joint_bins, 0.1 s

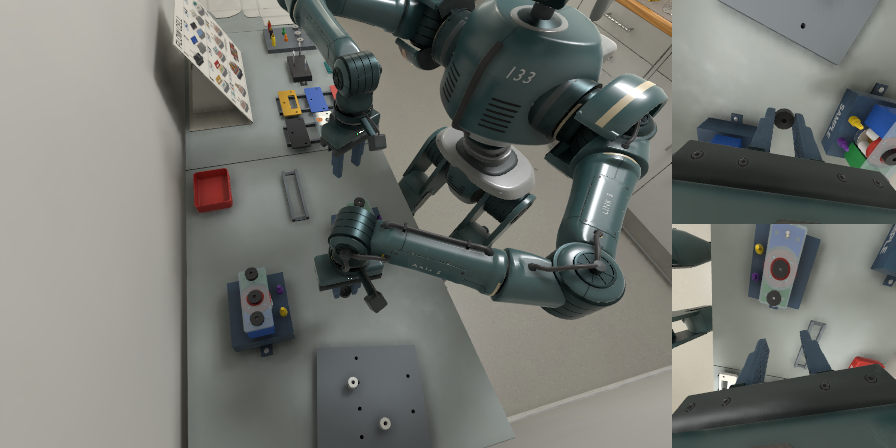R joints 106 28 -96 109 -76 87 -17, 393 -66 194, 0 -1 -100, 99 13 0, 43. L joints 85 28 -88 80 86 -90 -58, 530 132 99, -1 0 -100, 94 -35 -1, 24. Torso joints 410. Base. Camera 713 322 711, -35 -44 -83, -82 56 4

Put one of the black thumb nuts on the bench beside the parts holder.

128 124 125 127 127 125 161 79 124 123 128 110 126 133 115 0 128 128 128 128
